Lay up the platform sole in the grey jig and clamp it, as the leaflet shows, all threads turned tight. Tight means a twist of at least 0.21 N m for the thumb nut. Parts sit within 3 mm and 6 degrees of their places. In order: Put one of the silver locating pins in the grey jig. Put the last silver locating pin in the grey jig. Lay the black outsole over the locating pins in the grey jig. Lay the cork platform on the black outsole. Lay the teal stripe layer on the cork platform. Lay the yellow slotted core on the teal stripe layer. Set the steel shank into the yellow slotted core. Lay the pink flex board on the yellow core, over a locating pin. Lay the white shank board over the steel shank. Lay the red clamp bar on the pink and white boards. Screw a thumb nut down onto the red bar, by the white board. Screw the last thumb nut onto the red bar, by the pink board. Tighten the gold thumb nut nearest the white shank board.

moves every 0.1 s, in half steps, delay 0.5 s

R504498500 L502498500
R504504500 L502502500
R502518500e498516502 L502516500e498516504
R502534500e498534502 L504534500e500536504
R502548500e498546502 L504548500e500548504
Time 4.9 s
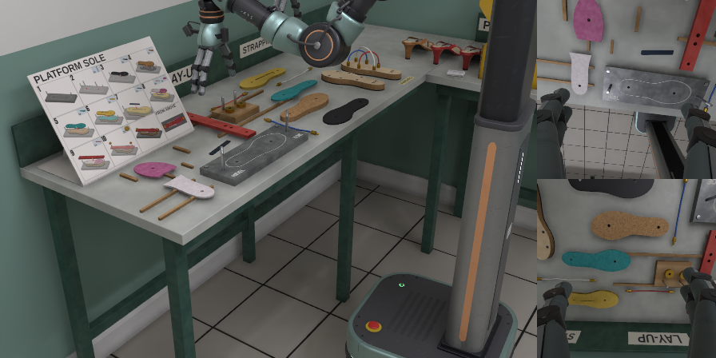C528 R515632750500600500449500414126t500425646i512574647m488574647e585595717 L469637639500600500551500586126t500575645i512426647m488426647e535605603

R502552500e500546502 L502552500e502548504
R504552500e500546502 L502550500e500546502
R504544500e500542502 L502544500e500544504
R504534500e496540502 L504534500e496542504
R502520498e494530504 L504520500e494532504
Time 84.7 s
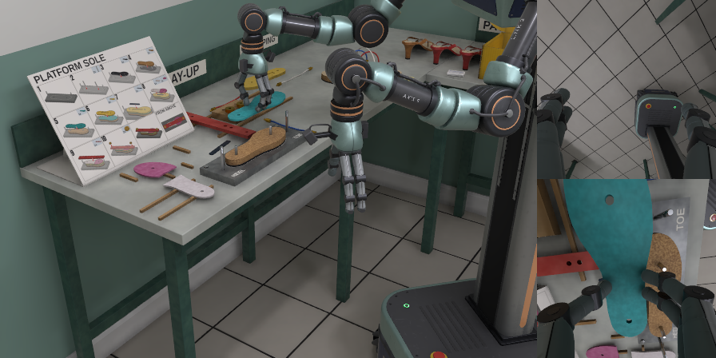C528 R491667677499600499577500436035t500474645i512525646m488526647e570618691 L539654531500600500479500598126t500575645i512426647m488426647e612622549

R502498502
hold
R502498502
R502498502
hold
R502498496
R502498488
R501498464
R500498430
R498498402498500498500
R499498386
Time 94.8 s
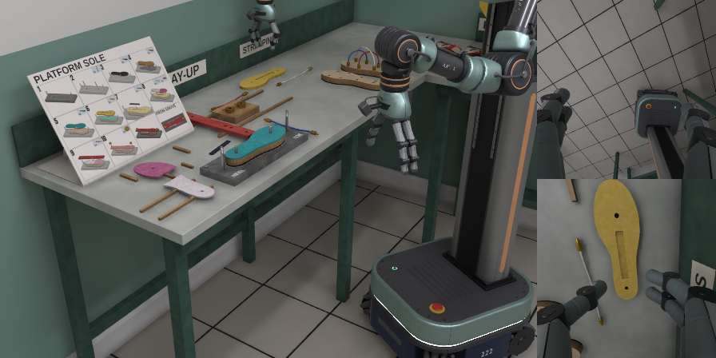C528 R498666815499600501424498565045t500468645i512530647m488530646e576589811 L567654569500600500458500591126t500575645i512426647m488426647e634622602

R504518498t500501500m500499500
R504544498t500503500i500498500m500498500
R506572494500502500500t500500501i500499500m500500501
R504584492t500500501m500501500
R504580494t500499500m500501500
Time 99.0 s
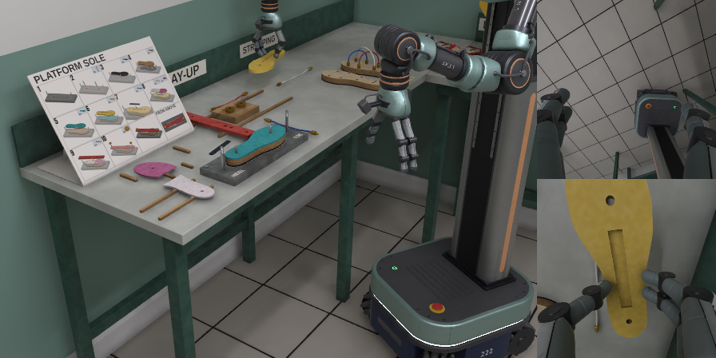C528 R502669804498600502409498540034t500474645i512526647m488526647e579590812 L567654570500600500459500591126t500575645i512426647m488426647e634622603

R580496410498404500500
R582498416498406500500
R588498422500402500500
R590498428500404498500
R592498436500404498500
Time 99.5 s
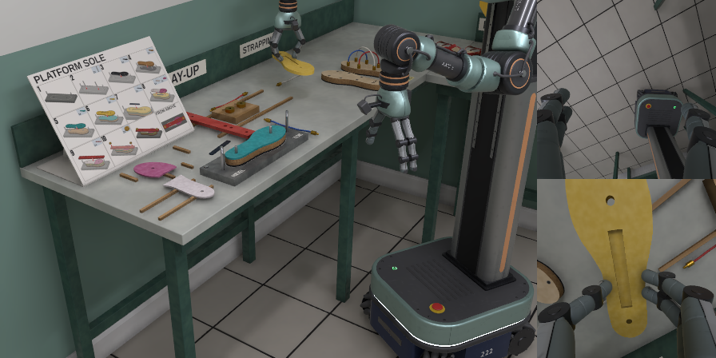C528 R518665776498600500410498457034t500474645i512526647m488526647e581577818 L567654570500600500459500591126t500575645i512426647m488426647e634622603

R593498442500406500500
R597498450500404500500
R599498456500404498500
R593498466500410498500
R587498474500418500500
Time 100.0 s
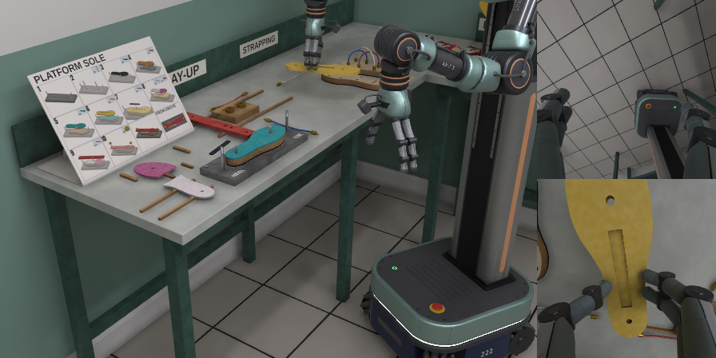C528 R540665756500600499473498404034t500474645i512526647m488526647e588586818 L567654570500600500459500591126t500575645i512426647m488426647e634622603

R562498483500440500500
R536498491500466500500
R514498498500486498500
hold
hold
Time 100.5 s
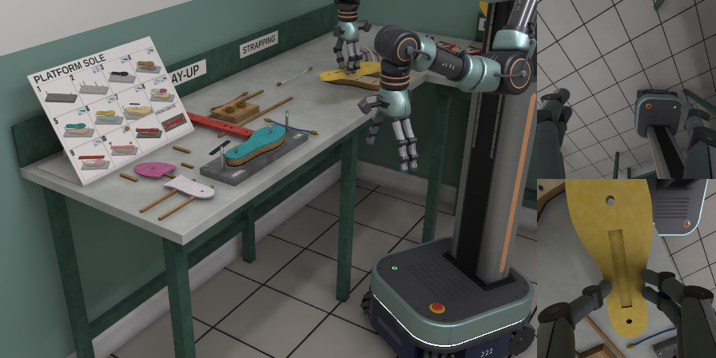C528 R564665745501600499552498415034t500474645i512526647m488526647e607604811 L567654570500600500459500591126t500575645i512426647m488426647e634622603

R502500500500500500500
hold
hold
hold
B503502501
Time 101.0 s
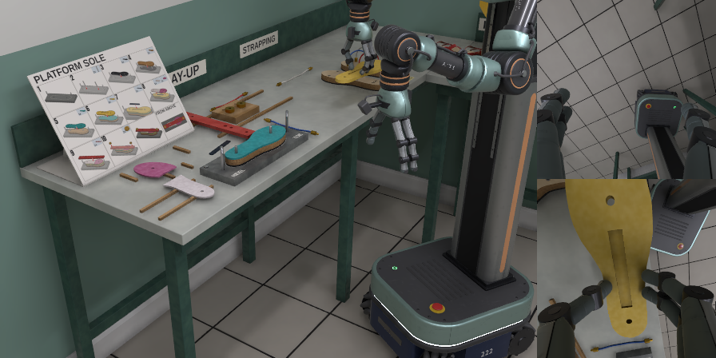C528 R571664743502600499570498429034t500474645i512526647m488526647e618609807 L567654570500600500459500591126t500575645i512426647m488426647e634622603

B510506502
B519512503
B528517504
B536522506
B543527508
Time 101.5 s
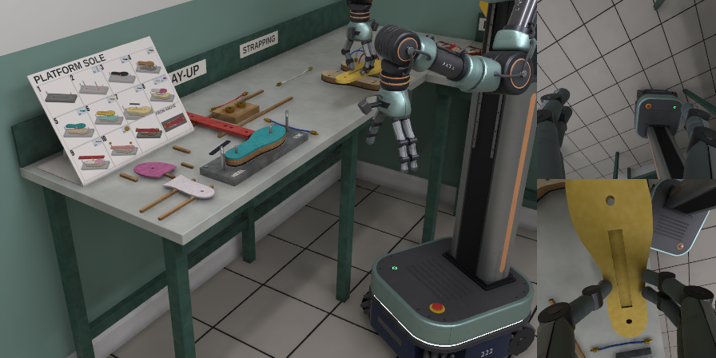C528 R571665743502600499570498429034t500474645i512526647m488526647e619610806 L567654570500600500459500591126t500575645i512426647m488426647e634622603

B550531509
B553533509
B558536510
B559537511
B560538511
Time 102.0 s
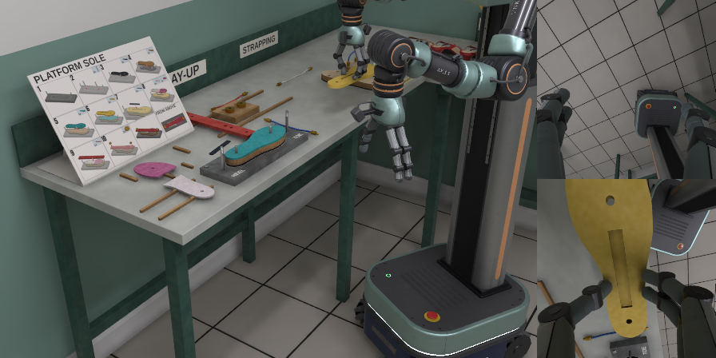C528 R562665730501600499571498430034t500474645i512526647m488526647e611610796 L561654556500600500457500590126t500575645i512426647m488426647e628622592

B562539511
B560538511
B558536511
B553533510
B548530508
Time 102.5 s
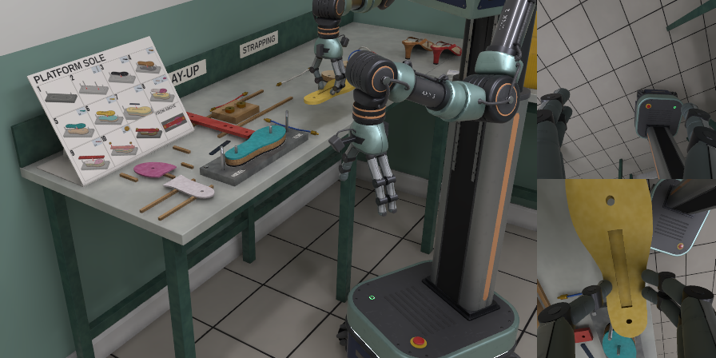C528 R542665698502600499574498432034t500474645i512526647m488526647e589610767 L547654524500600500454500589126t500575645i512426647m488426647e614622564

B542526507
B534521506
B526516505
B519512504
B509506502
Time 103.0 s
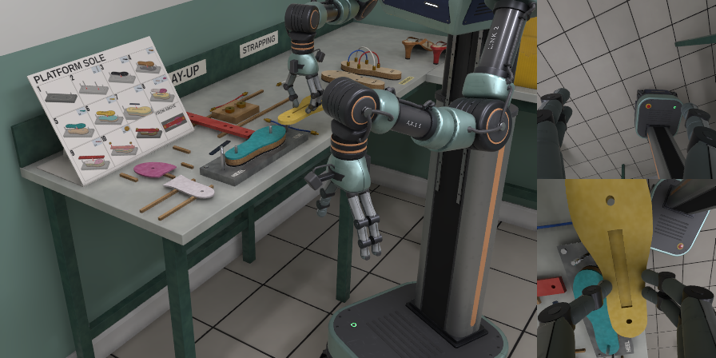C528 R523665664502600499576498435034t500474645i512526647m488526647e568610734 L535655491500600500451500587126t500575645i512426647m488426647e600622533

hold
hold
hold
hold
hold
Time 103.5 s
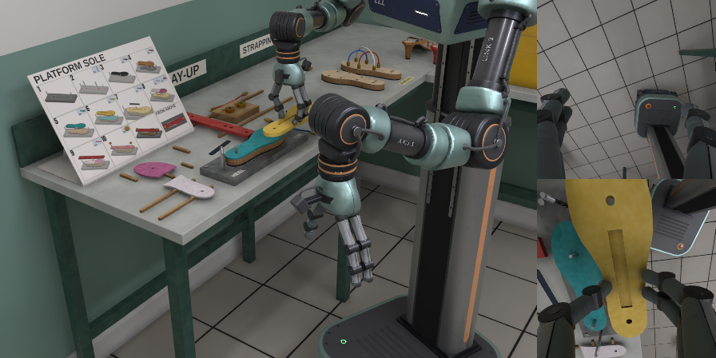C528 R515665647502600499577498436034t500474645i512526647m488526647e556609716 L529654474500600500449500586126t500575645i512426647m488426647e593622515

hold
hold
hold
hold
hold
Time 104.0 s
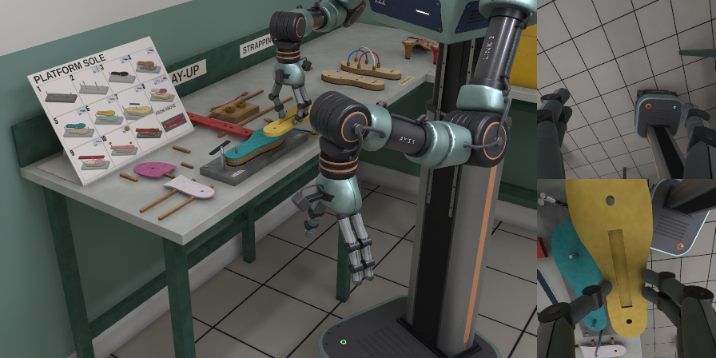C528 R515665648502600499577498437034t500474645i512526647m488526647e556610715 L530654475500600500449500586126t500575645i512426647m488426647e593622515

R494498500
R482498500
R454498503
R428500504
R410500504
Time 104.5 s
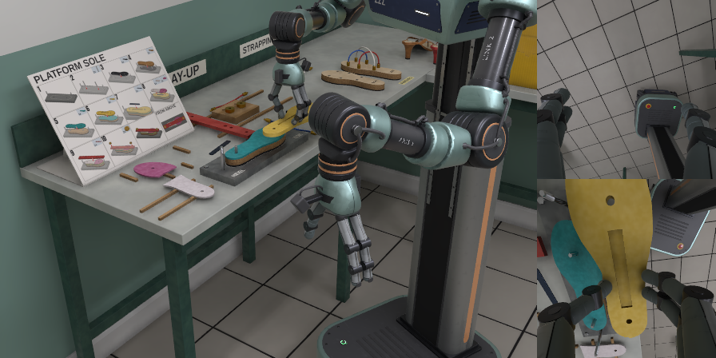C528 R515665647502600499577498436034t500474645i512526647m488526647e556610715 L529654475500600500449500586126t500575645i512426647m488426647e593622514

R410502504
R430518504
R458534503500500500500
R484538502
R498528500
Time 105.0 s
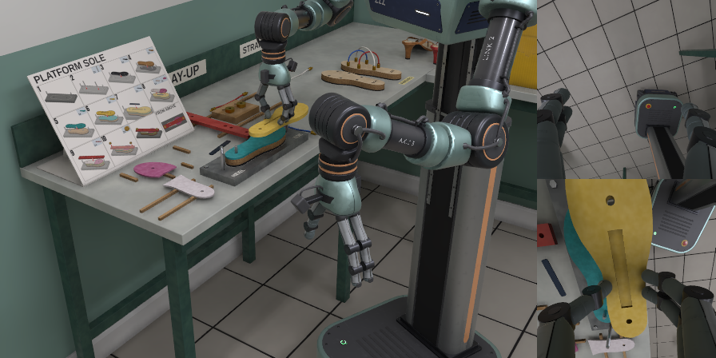C528 R503665647502600499577498436034t500474645i512526647m488526647e546609716 L529654474500600500449500586126t500575645i512426647m488426647e593622514

R502514500
hold
hold
hold
hold
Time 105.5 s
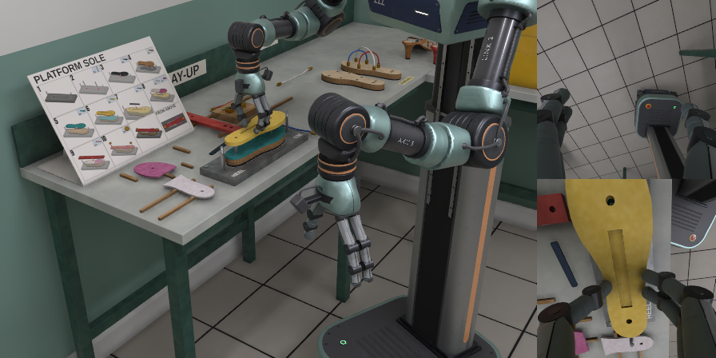C528 R490671648503600499577497436034t500474645i512526647m488526647e540614709 L529654475500600500449500586126t500575645i512426647m488426647e593622514

R504500502500502500500
R502502502
R502506502500502500500
R500508500
R502508500
R502506502
R502504502
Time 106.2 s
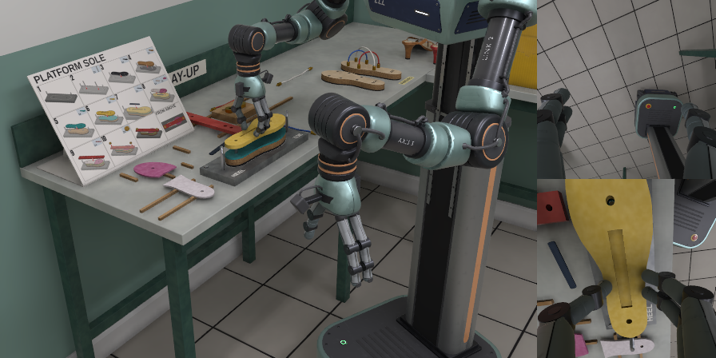C528 R490673648502600499577498436034t500474645i512526647m488526647e542616708 L529654474500600500449500586126t500575645i512426647m488426647e593622514

hold
hold
hold
R502506500
R502514500
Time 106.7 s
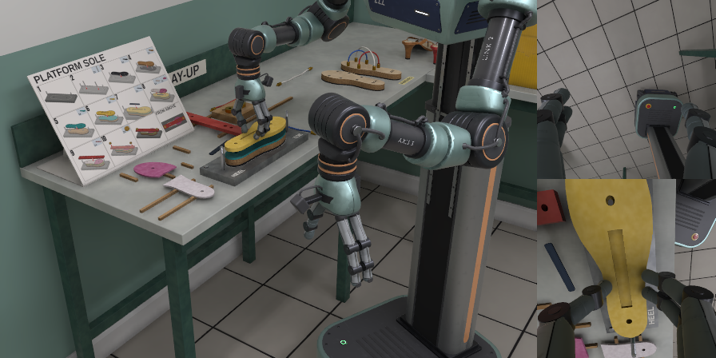C528 R490675648502600499576498435034t500474645i512526647m488526647e543617707 L529654474500600500449500586126t500575645i512426647m488426647e593622514

R502518500
R502512502
R502506500
hold
hold
hold
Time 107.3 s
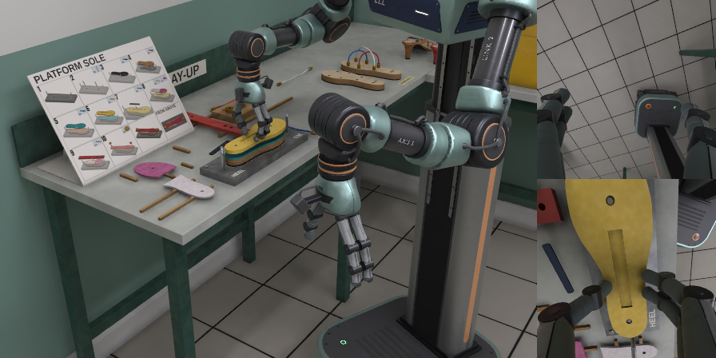C528 R490677648502600499576498436034t500474645i512526647m488526647e544618705 L529654475500600500449500586126t500575645i512426647m488426647e593622514

Rt500516495i500487496m500487496
R502496502t500508498i500494498m500494498
Rt500498499i500502499m500502499
Rt500494500i500505500m500505500
Rt500493500i500506500m500506500
Rt500495500i500504500m500504500
Rt500498500
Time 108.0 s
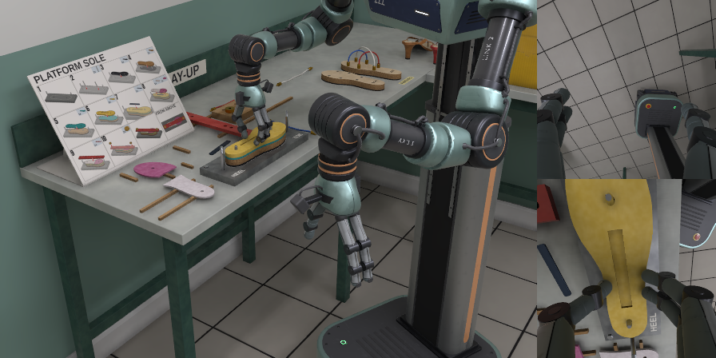C528 R490679648502600499576498436034t500474645i512526647m488526647e546619704 L529654474500600500449500586126t500575645i512426647m488426647e593622514

hold
R502492500
R502482500
R508460502
R518434502
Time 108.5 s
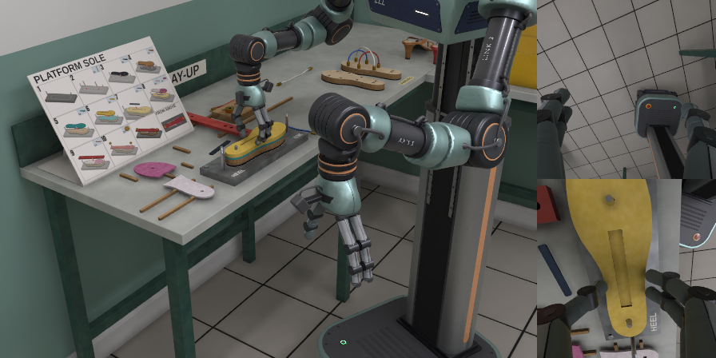C528 R490679648502600499576498436046t500468645i512531646m488531647e546619704 L529654474500600500449500586126t500575645i512426647m488426647e593622514

R528430505
R532448505
R526470503
R514486500
hold
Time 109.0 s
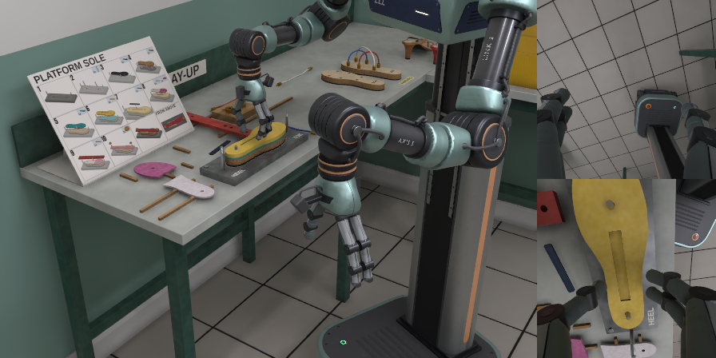C528 R491673648502600499576498435046t500468645i512531646m488531647e544617707 L529654474500600500449500586126t500575645i512426647m488426647e593622514

hold
hold
hold
hold
R500500502
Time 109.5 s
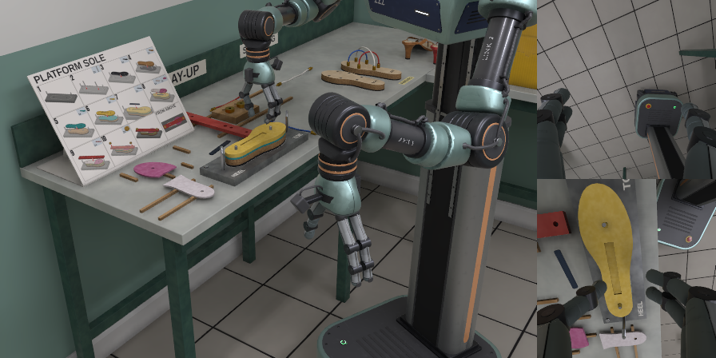C528 R496664648502600499576498436046t500468645i512531646m488531647e537606716 L529654475500600500449500586126t500575645i512426647m488426647e593622514

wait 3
Rt500498501i500502501m500502501
Rt500488504i500512503m500512503
Rt500475504i500523503m500527503
Rt500464500i500535500m500536500
Rt500469497i500532498
Rt500480496i500521497m500519497
Rt500491497m500509497
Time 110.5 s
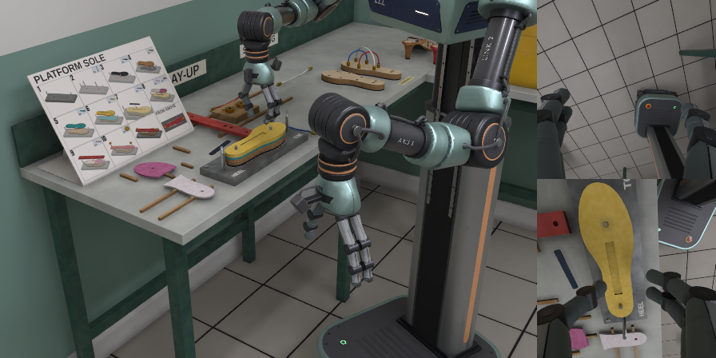C528 R496664649502600499576498435047t500467645i512531647m488531647e537606716 L529654475500600500449500586126t500575645i512426647m488426647e593622514

hold
Rt500500499m500501499
R500498504500498500500t500509500i500492500m500492500
R494498508t500513500i500489499m500488500
R476498517500494500500t500512500i500490499m500489500
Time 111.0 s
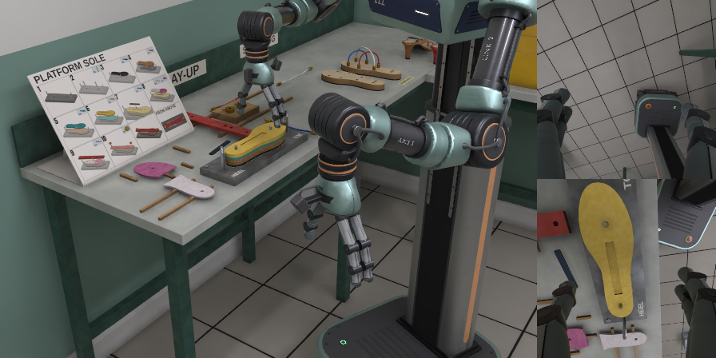C528 R496664649502600499576498436126t500427647i512571648m488570648e537606716 L529654475500600500449500586126t500575645i512426647m488426647e593622514

R451498535500488500500t500509500i500490499m500489500
R427500550500484502500t500506500i500489500m500489500
R408506564500480502500t500505500i500488500m500489500
R406522564500480504500t500505500i500488500m500489500
R413544558502480504500t500506499i500488496m500489496
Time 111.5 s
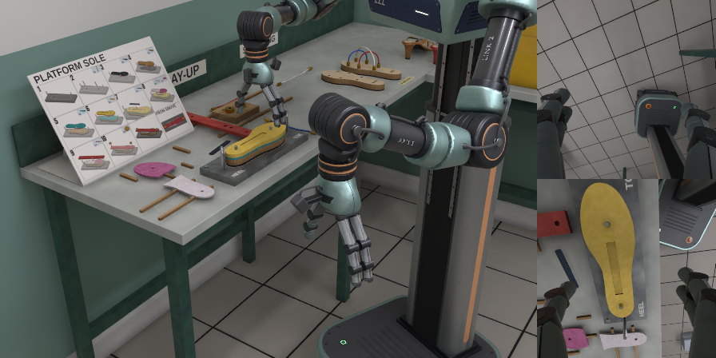C528 R495664649502600499577498436116t500433646i512566648m488566647e536604717 L529654474500600500449500586126t500575645i512426647m488426647e593622514

R439552543502486502500t500508499i500488491m500489492
R465542525500490502500t500508500i500487485m500487486
R488522512t500509497i500488488m500488487
R498510504t500509494i500489493m500489492
Rt500509490i500490497m500490496
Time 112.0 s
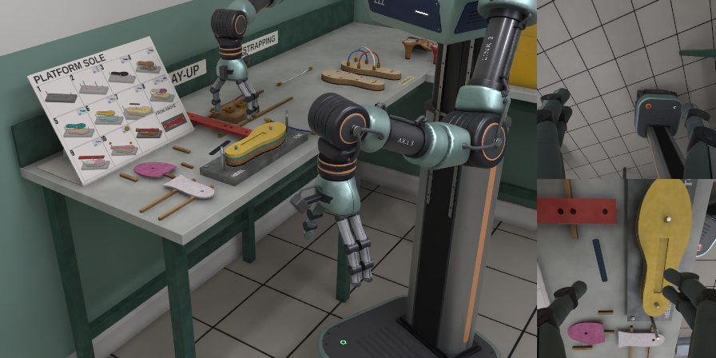C528 R476666662501600500585499448089t500444646i512549647m488550647e523588722 L529654475500600500449500586126t500575645i512426647m488426647e593622514

Rt500513487i500494499m500494499
Rt500511490i500494500m500495500
Rt500509494i500496500m500495500
Rt500506498
R504496498t500505500
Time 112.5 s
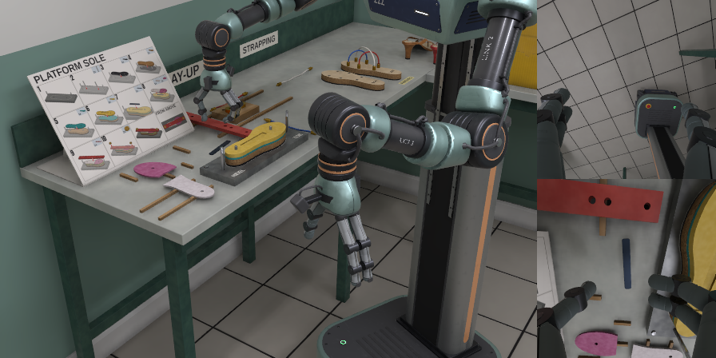C528 R466675668500600500589500455056t500457643i512529632m488530632e526599717 L529654475500600500449500586126t500575645i512426647m488426647e593622514

Rt500506500
Rt500505499i500498499m500499499
Rt500503500i500499500m500500501
Rt500501499i500498499m500498499
R502502500t500501500i500501500m500500501
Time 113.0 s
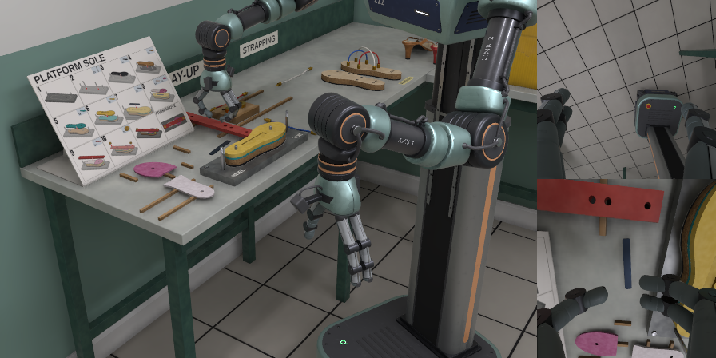C528 R466675668500600500589500455031t500473629i512521631m488521631e526599717 L529654475500600500449500586126t500575645i512426647m488426647e593622514

R502518500i500501500
R504540500t500500501
R504564500500502500500
R504578500
R502572500
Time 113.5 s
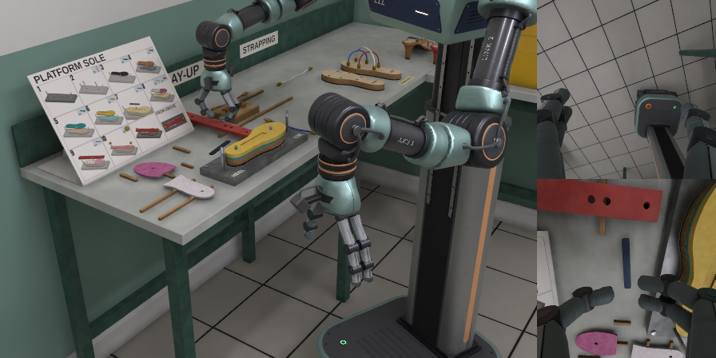C528 R467675668500600500589500454024t500478629i512519630m488520631e526599717 L529654475500600500449500586126t500575645i512426647m488426647e593622514

R502556500
R502538500502500502500
R502526500
R502512500
hold
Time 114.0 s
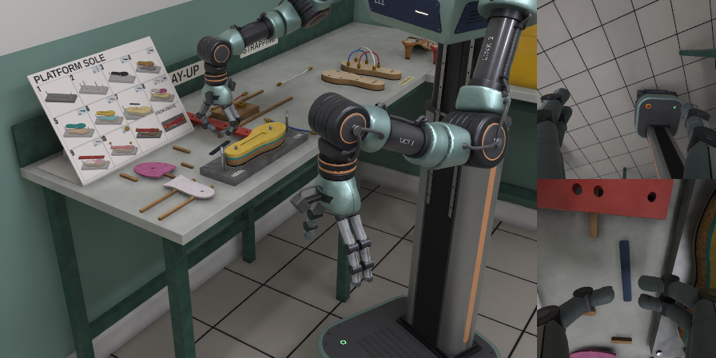C528 R467688668501600500589499454024t500479630i512520630m488520631e532610710 L529654475500600500449500586126t500575645i512426647m488426647e593622514

hold
hold
Rt500504500i500496500m500496500
Rt500505500m500495500
R502500502i500496500
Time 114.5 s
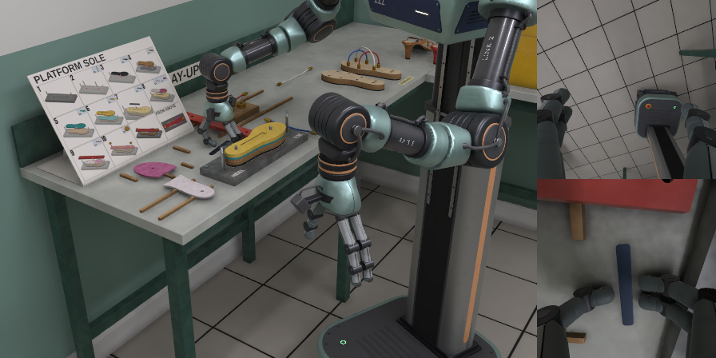C528 R467697668500600500589500454024t500479629i512520630m488520630e534617704 L530654475500600500449500586126t500575645i512426647m488426647e593622514

Rt500503500i500496500m500496500
Rt500503501i500496501m500496501
Ri500496501m500496501
Rt500503500i500495500m500496500
Rt500504500i500495500m500495500
R502498500t500499500i500495500m500499500
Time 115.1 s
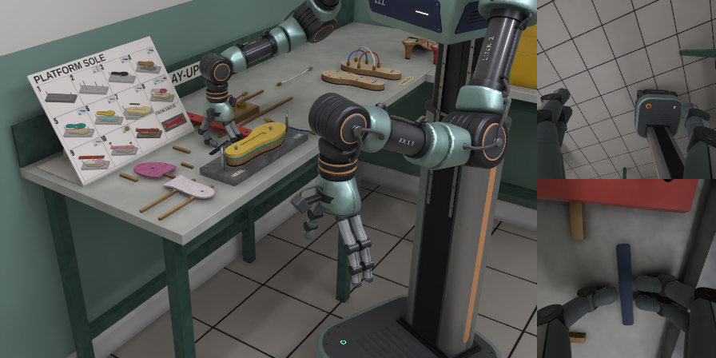C528 R467697667500600500589500454016t500483629i512517630m488516630e534617703 L529654474500600500449500586126t500575645i512426647m488426647e593622514

Rt500501499i500499499m500499499
R502500502t500503497i500498498m500498498
hold
Ri500498499m500497499
Rt500503499
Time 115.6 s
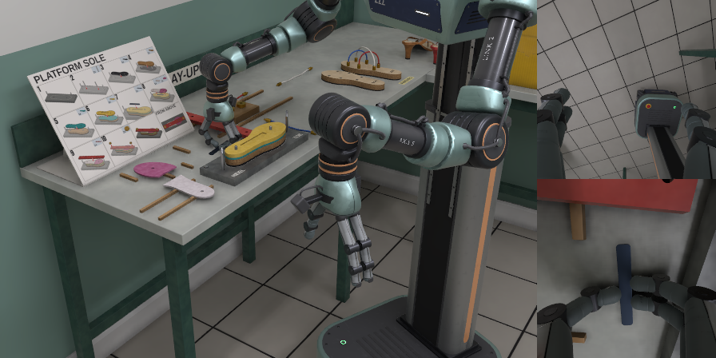C528 R467697668500600501589500454009t500486630i512512631m488512631e534617704 L530654474500600500449500586126t500575645i512426647m488426647e593622514

R502500500
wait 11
R502498500t500504498i500497499
hold
R502494500
R502488500
R502480500
R502468500
R508444496
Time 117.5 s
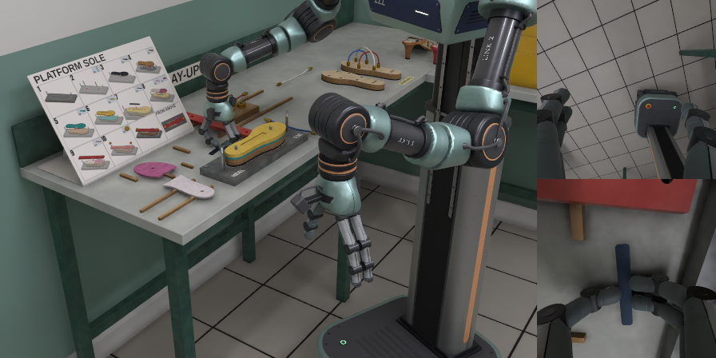C528 R467697668500600501589500454008t500486629i512511630m488511630e534617704 L529654475500600500449500586126t500575645i512426647m488426647e593622514

R518422488500502500500
R547428471500508500500
R573450454498512500500
R593472438498516500500
R596488436498516500500
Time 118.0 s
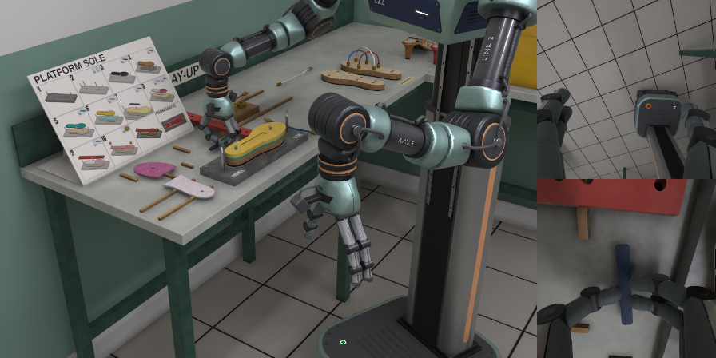C528 R467692667500600501589500454008t500486629i512511631m488511630e534615706 L529654475500600500449500586126t500575645i512426647m488426647e593622514

R577496448500512500500
R551500465500508498500
R524506485
R508512496
R502510502
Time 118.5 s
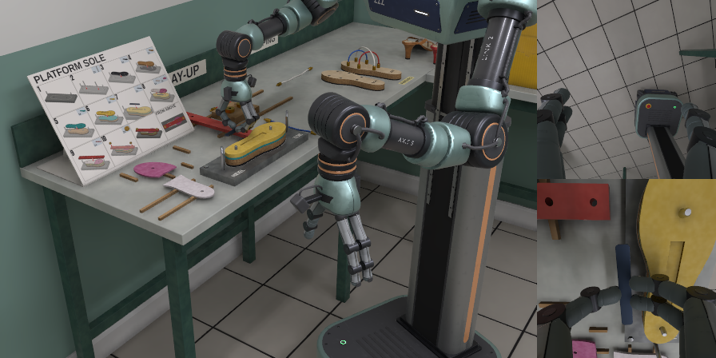C528 R482679657499600500584500446008t500486629i512511631m488511630e536608714 L529654475500600500449500586126t500575645i512426647m488426647e593622514

hold
hold
hold
R502500500
R502502500500500502500
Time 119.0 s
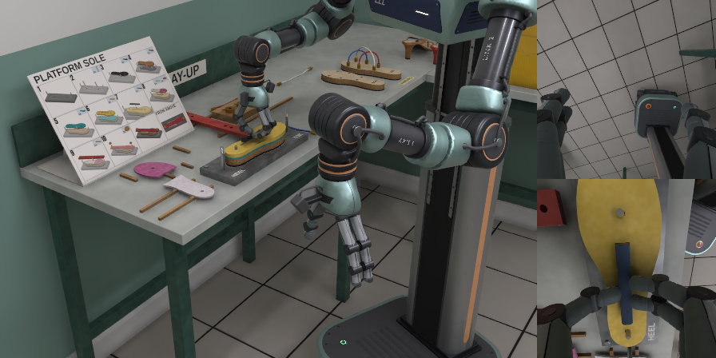C528 R492681651500600500581500442008t500486629i512511631m488511631e547616708 L529654474500600500449500586126t500575645i512426647m488426647e593622514

R500504500
R502504500
R502506502
R502506502
R502506500
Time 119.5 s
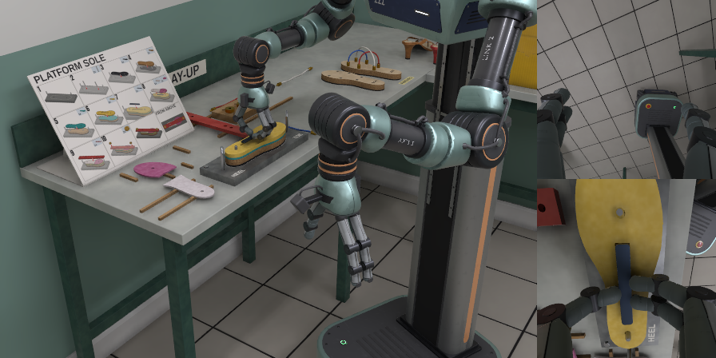C528 R492681651500600500581500442008t500486629i512511631m488511631e547617708 L529654475500600500449500586126t500575645i512426647m488426647e593622514

hold
hold
hold
Rt500502499i500498499m500498499
R502502502t500500501i500499500m500499500
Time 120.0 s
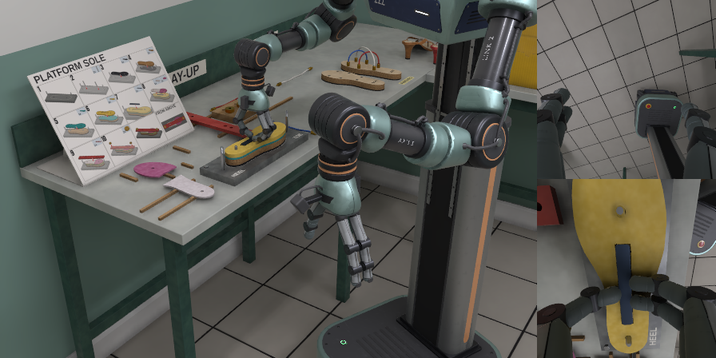C528 R491683651499600500581500442008t500486629i512511631m488511631e548617707 L529654475500600500449500586126t500575645i512426647m488426647e593622514

R502500502t500498500i500502500m500502500
R502496502t500497500i500503500m500503500
R502488500t500495500i500505500m500505500
R502472500t500494500i500508500m500508500
R500446502t500496500
R500428502
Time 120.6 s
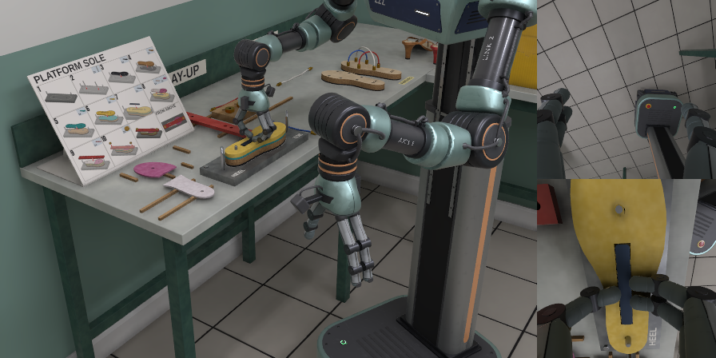C528 R492683651499600500581500442008t500485629i512511630m488511630e549618706 L529654474500600500449500586126t500575645i512426647m488426647e593622514

R502436500
R504460500
R502480500
hold
hold
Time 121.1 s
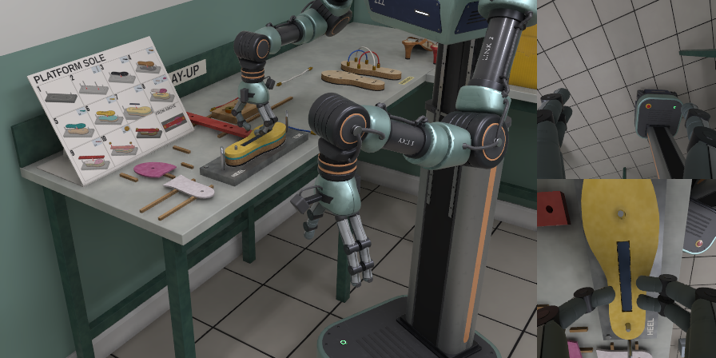C528 R491676651499600500581501442023t500479629i512519630m488519630e545614710 L529654474500600500449500586126t500575645i512426647m488426647e593622514

R502498502
hold
hold
R502498500i500500501m500500501
Rt500494506i500506506m500506506
Rt500478515i500523515m500523515
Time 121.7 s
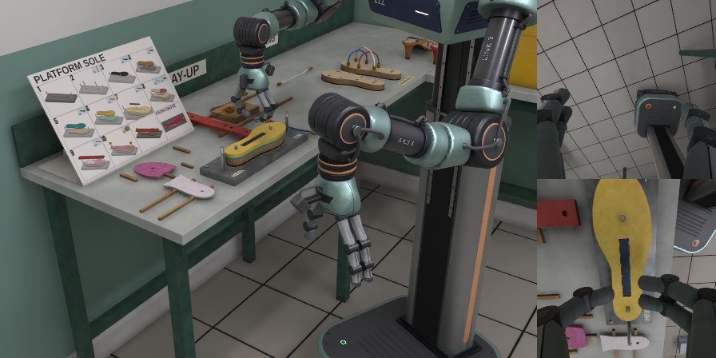C528 R491668651499600500581500442024t500479629i512520630m488520630e538606716 L529654475500600500449500586126t500575645i512426647m488426647e593622514

Rt500463517i500541516m500541516
Rt500458510i500546509m500546509
hold
Rt500481498i500516498
Rm500505499
hold
